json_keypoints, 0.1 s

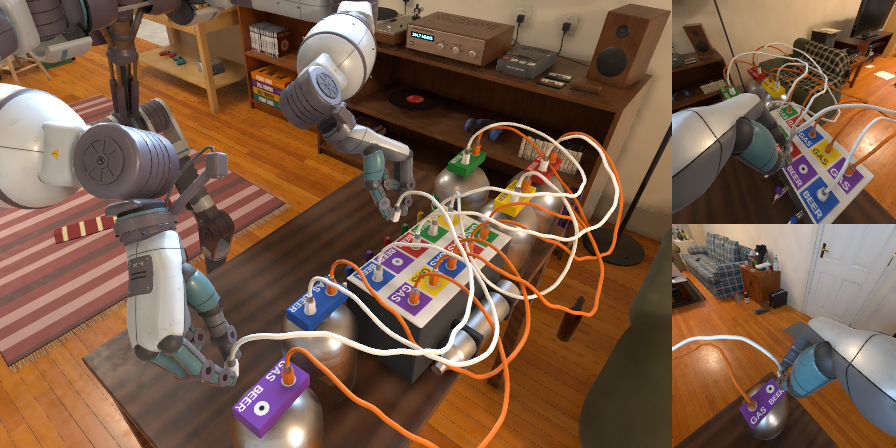R 945 -432 324, 34 28 -90, 52 -85 -7, 0, tips 19 45 153, 25 74 155, 8 56 78. L 888 3 273, 42 -21 -88, -35 -94 6, 0, tips 20 -44 153, 24 -73 156, 9 -56 78. Base. Camera 1249 -584 781, -51 59 -63, 76 65 -1
{"right": {"points": [903.8, -465.7, 431.8, 939.9, -423.8, 324.8, 950.3, -440.8, 323.5], "thumb": [18.9, 45.2, 152.9], "index": [24.5, 73.6, 155.5], "middle": [8.5, 56.0, 78.1]}, "left": {"points": [837.7, 27.5, 378.7, 884.3, -7.0, 273.1, 891.4, 12.2, 272.0], "thumb": [19.9, -43.6, 153.2], "index": [23.9, -72.6, 155.5], "middle": [8.8, -56.3, 78.1]}, "base": [0.0, 0.0, 0.000]}

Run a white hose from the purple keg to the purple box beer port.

{"right": {"points": [893.1, -464.8, 399.2, 936.7, -421.9, 295.5, 947.2, -438.9, 294.8], "thumb": [26.4, 71.7, 142.9], "index": [29.0, 46.1, 144.5], "middle": [8.5, 56.0, 78.2]}, "left": {"points": [829.5, 17.4, 348.4, 883.1, -16.7, 246.1, 890.1, 2.1, 245.4], "thumb": [25.5, -63.6, 146.7], "index": [27.4, -52.6, 148.5], "middle": [8.8, -56.3, 78.2]}, "base": [0.1, 0.0, 0.000]}
